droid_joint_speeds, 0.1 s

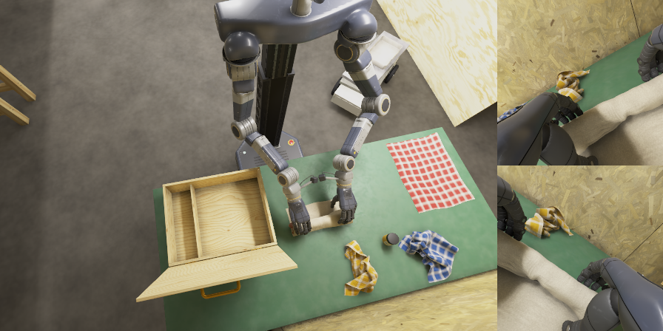R joints 5 20 -30 72 -10 -38 32, 610 -65 881, 29 11 -95, 96 3 29, 64, tips 15 7 125, 21 87 125, 4 87 125, -12 87 122, -28 89 109. L joints 37 41 -91 74 -6 -39 75, 607 91 882, 30 -16 -94, -95 -4 -30, 66, tips 15 -7 124, 21 -87 125, 4 -88 125, -12 -88 122, -27 -89 109. Torso joints 696. Base. Camera 774 -347 2060, -38 9 -92, 23 97 0

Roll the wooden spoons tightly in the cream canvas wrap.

[0.00, 0.05, -0.01, 0.01, 0.11, -0.15, -0.06, 0.25, 0.002, -0.010, 0.000, 0.000, 0.011, 0.000, 0.000, 0.009, 0.000, 0.000, 0.000, 0.000, -0.002, 0.011, -0.005, -0.02, 0.08, -0.02, 0.03, 0.22, -0.10, -0.11, 0.24, 0.000, 0.014, 0.000, 0.000, -0.010, 0.000, -0.002, -0.010, 0.000, 0.000, -0.009, 0.000, -0.008, -0.016, -0.002, 0.000, 0.000, 0.000, 0.00]
